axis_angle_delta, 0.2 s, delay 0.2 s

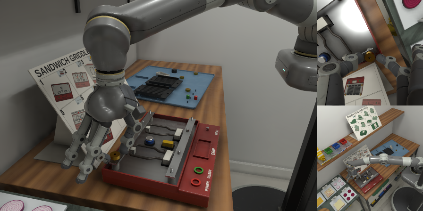R 611 520 946, 0 0 -100, 55 83 0, 29, tips 0 -27 175, 30 103 174, 0 25 178, -30 107 171. Base. Camera 403 980 1301, 20 -89 -42, -97 -23 3

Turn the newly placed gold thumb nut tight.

position: 0.0 -0.1 0.2; rotation: 0.00 -0.01 1.00 45.9; gripper: 3.1; thumb: 0.0 0.0 0.0; index: 0.0 1.8 -1.3; middle: 0.0 0.1 0.0; ring: 0.0 1.4 -1.1
base: 0.0 0.0 0.0
